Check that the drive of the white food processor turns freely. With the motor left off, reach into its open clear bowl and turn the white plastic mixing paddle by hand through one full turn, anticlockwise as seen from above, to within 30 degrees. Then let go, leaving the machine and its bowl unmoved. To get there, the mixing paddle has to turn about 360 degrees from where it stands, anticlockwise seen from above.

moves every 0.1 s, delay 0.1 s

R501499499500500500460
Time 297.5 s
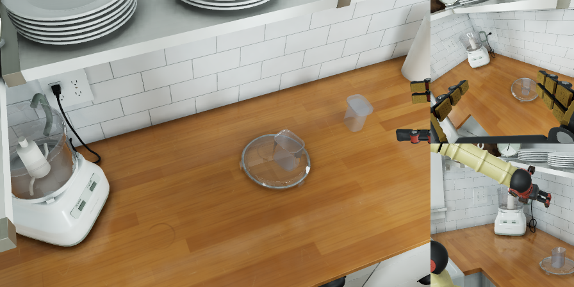C551 R587634380419544538548515586132e637564258

R496499499501498499460
R489500499503495496460
R479501500506491493500
R470502500509486491460
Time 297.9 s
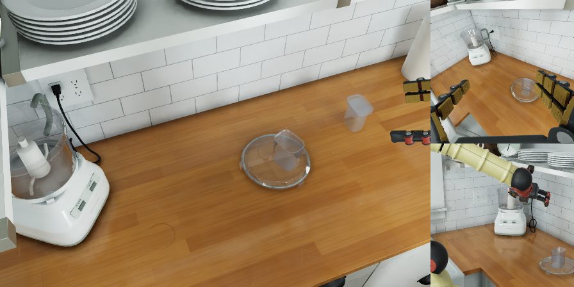C551 R584634380419547535544510589126e637564259

R462503500512483489460
R457505500514481487460
R454504500515480487460
R453504500516479488464
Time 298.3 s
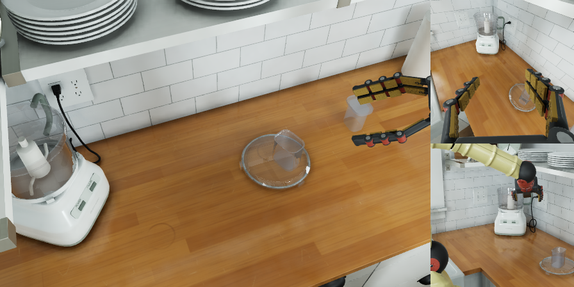C551 R566637380420556523519487597091e639563266

R452504500517479489500
R452504500518480489500
R452503500518480490500
R452503499519480491500
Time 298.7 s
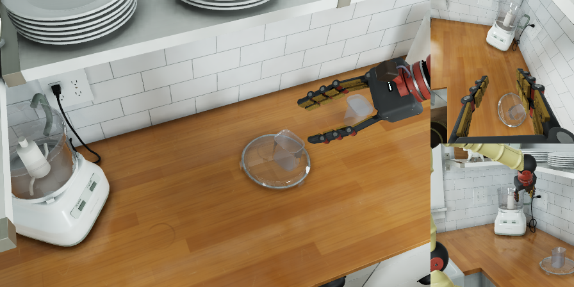C551 R545639381425565515485462591060e637563278

R451504500519481492500
R450504500519481493500
R450504500520480493500
R449505500521481493500
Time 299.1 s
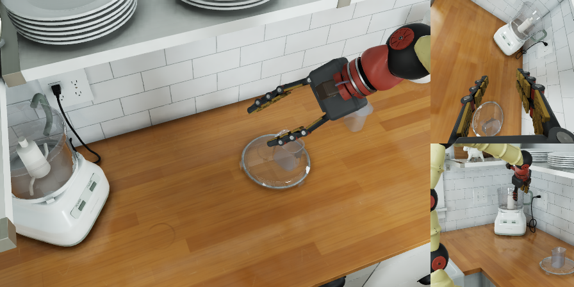C551 R523642381430570512455444569060e629564288

R448504501521481494500
R447504501521481495500
R447504501522481495500
R446505501523481495500
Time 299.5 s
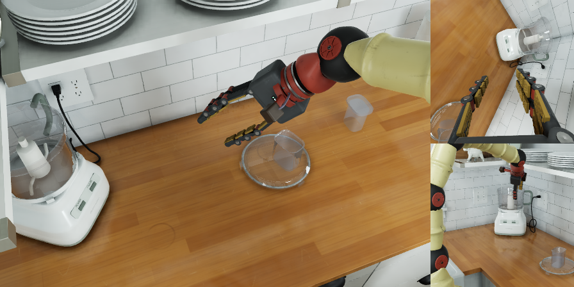C551 R500645381433573515434433534060e618567297

R445504501523481496500
R444505501524482496500
R443505501524482497500
R442504501524482497500
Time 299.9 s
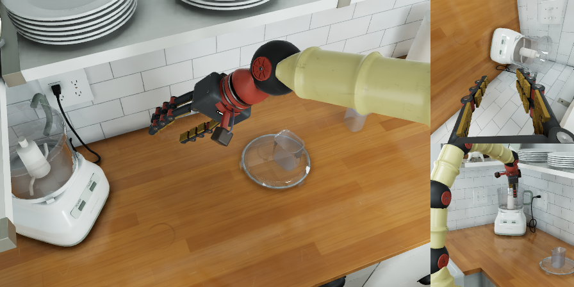C551 R475648382434572521425434491060e604572303

R443504502524483498500
R443504502525483498500
R443504502525483498500
R443503502525484499500
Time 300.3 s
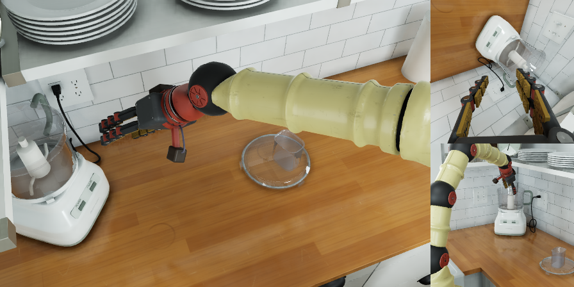C551 R450650382431567528430449450060e588580308

R446504502524485500500
R451504501522487500500
R460502502519490501500
R470500502515492501500
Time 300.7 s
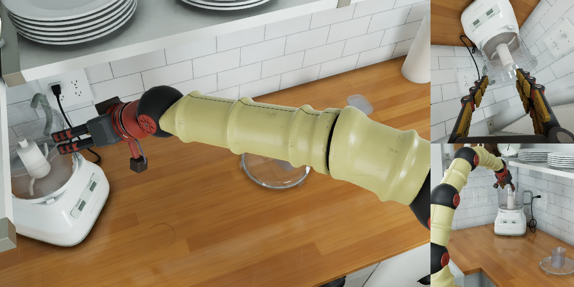C551 R427653382426558533443471423060e572592310

R482499501509495501500
R494498501504498501500
hold
hold
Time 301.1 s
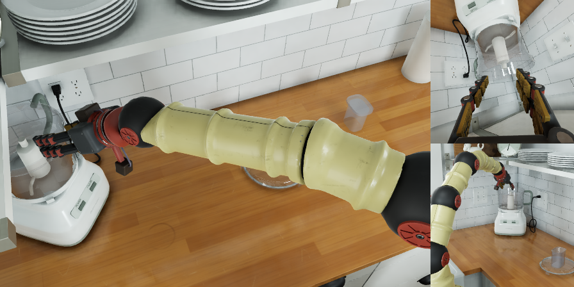C551 R419653382423554535448480417060e566597311

hold
hold
hold
R503497501
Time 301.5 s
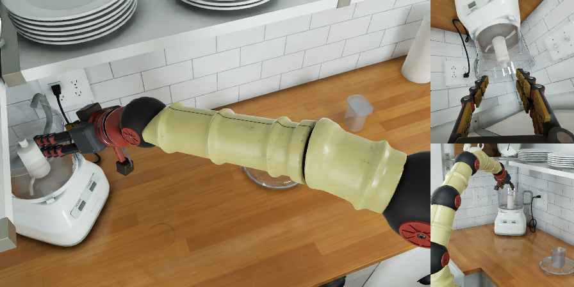C551 R419653383423553535448480417060e566597311

hold
hold
hold
hold
R493498503501499502474
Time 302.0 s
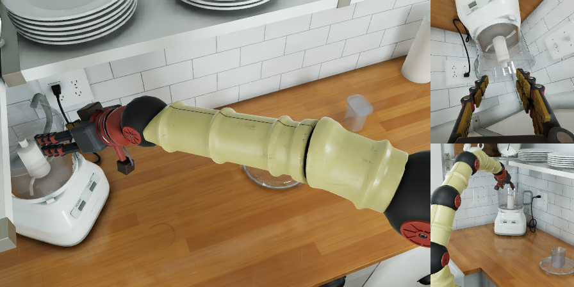C551 R420653383423553535448480417060e566597311

R484498505502499505500
R476503508503499506500
R472506509503499506500
R471509510502499505500
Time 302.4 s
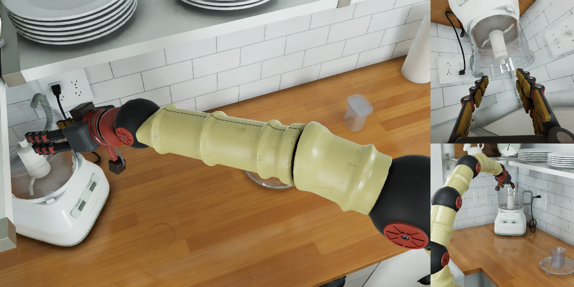C551 R413654385420549536450479416060e562602313

R473511510502500504500
R476513510502501504500
R478516509
R480516508
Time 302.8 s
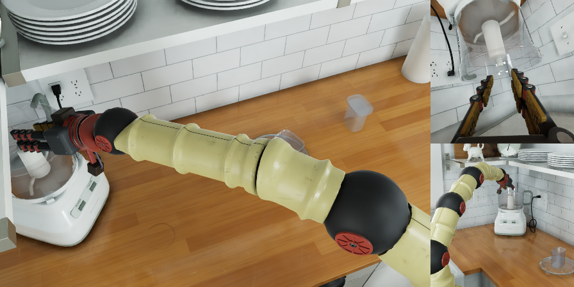C551 R400659389418543537451478416035e552616318

R483515507
R488512505
R493508503
R498502500
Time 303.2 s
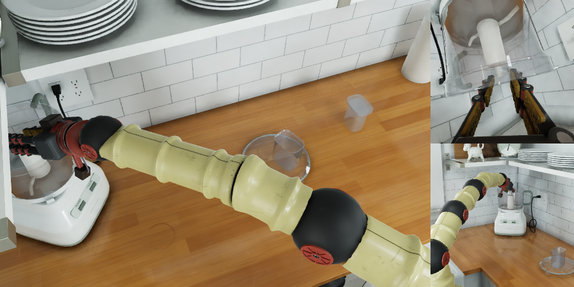C551 R391667392418543537451478416034e545632321

R502499499
hold
hold
hold
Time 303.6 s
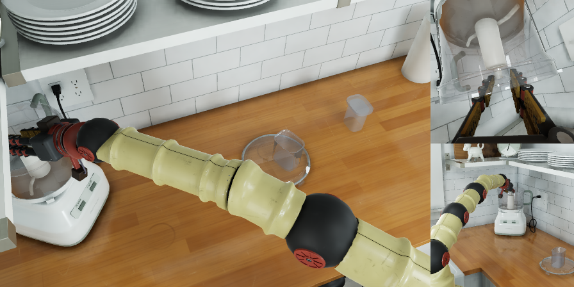C551 R390667393417542537451478416034e543635321

hold
R505499498
R506498497
hold
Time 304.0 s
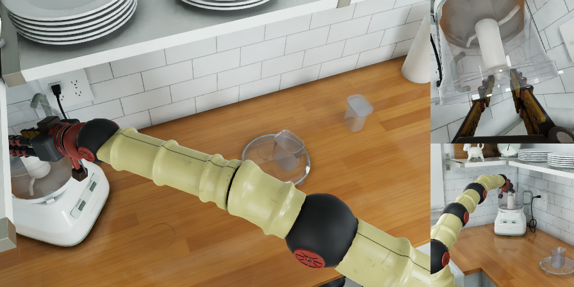C551 R390668393417542537451478416034e543635321

hold
hold
hold
R502499496
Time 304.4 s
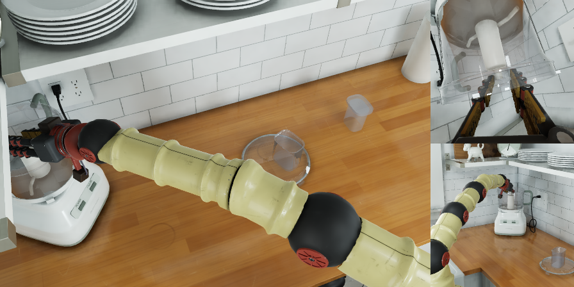C551 R391668392417542537451478416034e544634321

R501499494
R501499495500501500500
R500499496
R498499498
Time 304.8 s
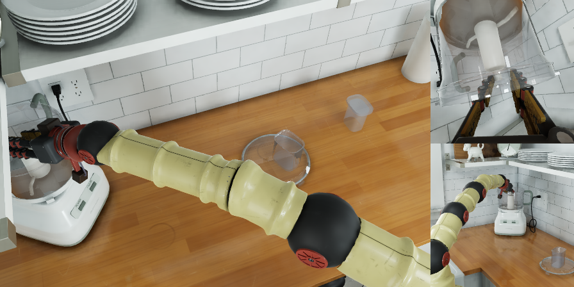C551 R390668392418542538450478416034e543634320

R496499499
R496499499
R498499498
R502499500
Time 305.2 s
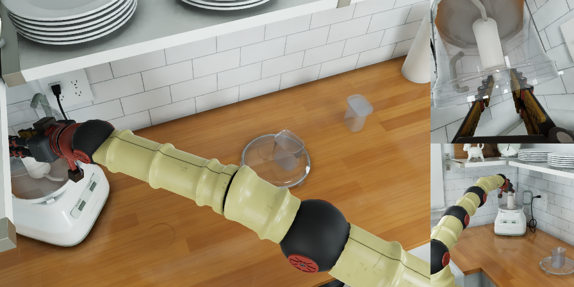C551 R388668393418543538450478416035e541641321

R507499502
R511498500
R514497497
R514496494
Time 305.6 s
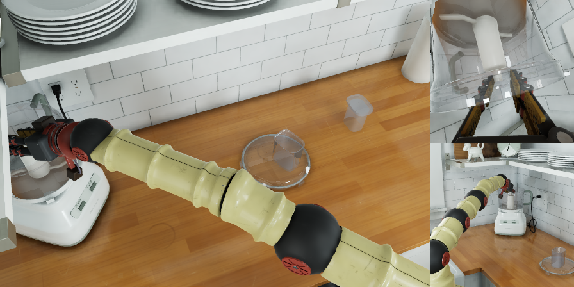C551 R387669394418543538450478416034e541643322

R511498495
R506499497
hold
hold
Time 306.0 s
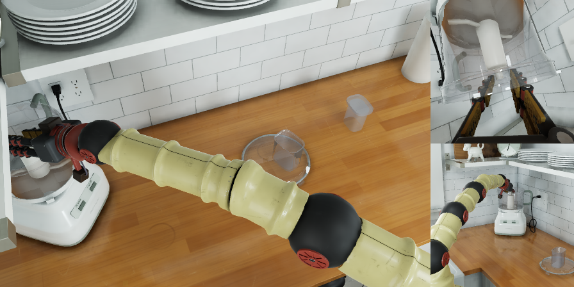C551 R391668392418542538450478416034e544634321

hold
hold
hold
R504498498
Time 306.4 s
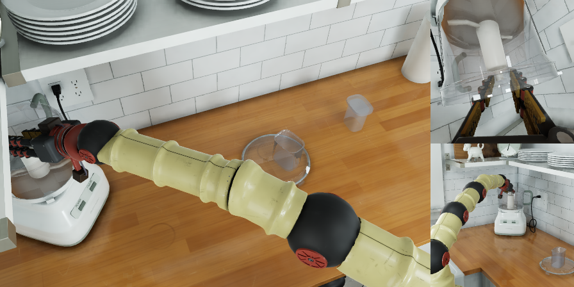C551 R391668392418542538450478416034e544634321

R504498498
hold
hold
hold
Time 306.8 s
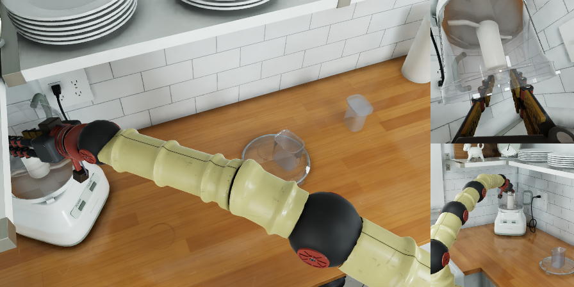C551 R391668392418542538450478416034e544633320

R501498496
R500498494
R500498495
R500498496
R498498498500499501500
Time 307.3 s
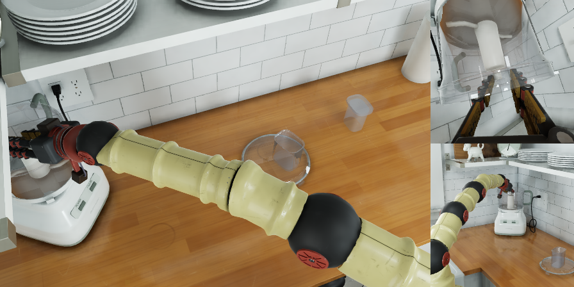C551 R391668392418542538450478416035e544634320

R496498498
R497498498
R499498498
R502498500
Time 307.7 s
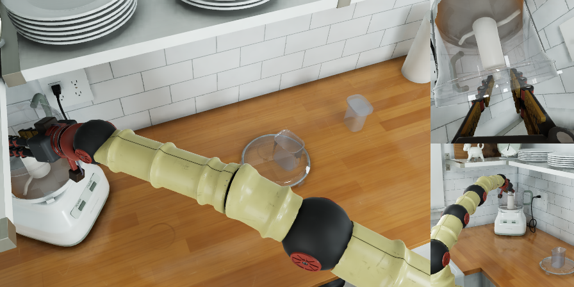C551 R388668392418542538450478416035e542639321

R505498502
R509498500
R512498497
R512497495
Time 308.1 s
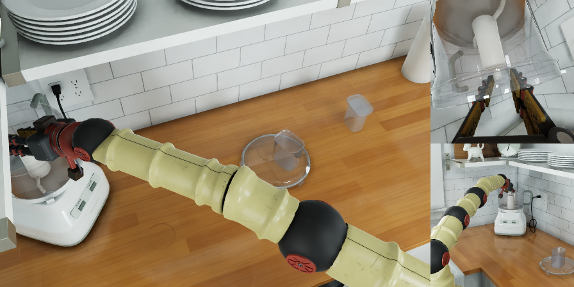C551 R388668393417542537451478416034e542640322

R510498496
hold
R503500499
hold
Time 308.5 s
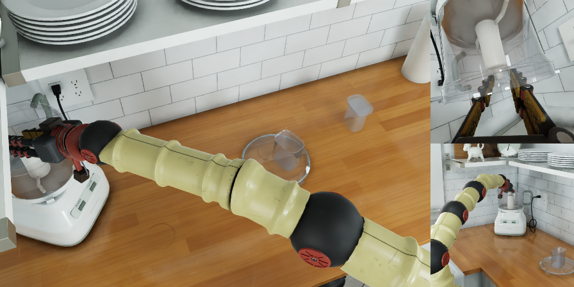C551 R391667392417542538451478416034e544633321

hold
hold
R504497499
R503498498
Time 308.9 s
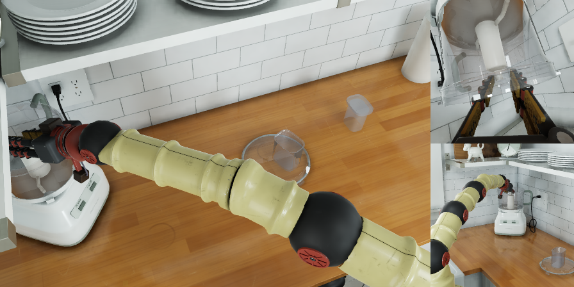C551 R391668392417542538451478416034e544633321

R501498495
R500498494
R500498496
R498498497
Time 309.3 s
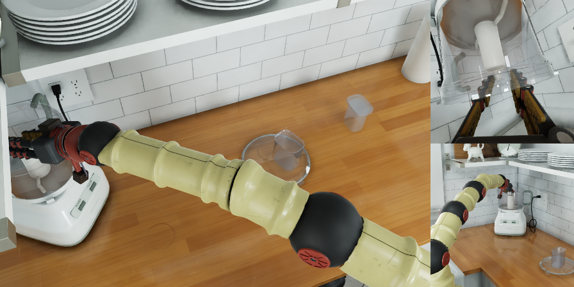C551 R391668391417542538450478416035e544633320

R497498498
R497498498500500500500
R498498498
R500498499
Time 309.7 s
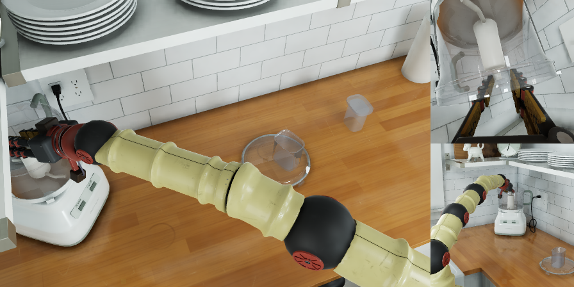C551 R389668392418542538450478416035e542637321

R504498501
R508498501
R510497499
R511497497
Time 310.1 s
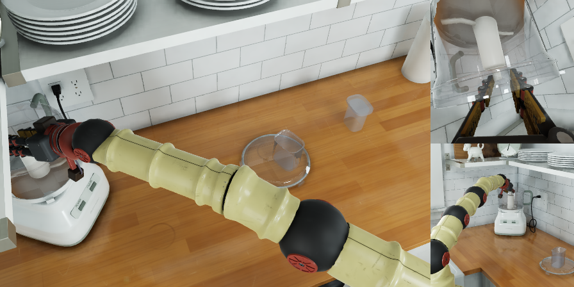C551 R388668393418542538450478416034e542639321

R510498496
R507499497
hold
hold
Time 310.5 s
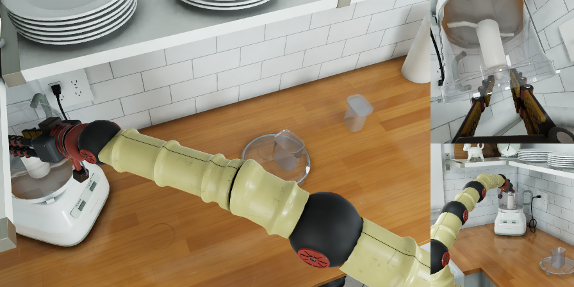C551 R391667392417542538450478416034e544633320

R503498499
hold
R503497497
R501498495
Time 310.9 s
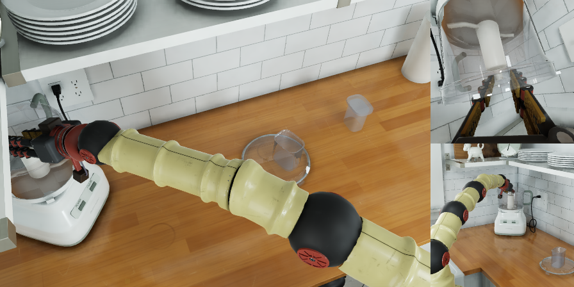C551 R391668392418542538450478416034e544633320

R500499495
R500499496
R499499497
R498499498
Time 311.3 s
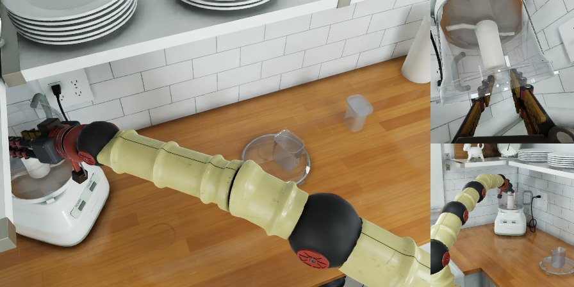C551 R391668392418542538450478416035e544634320

R498499498
R499499497
R501499498
R504499501
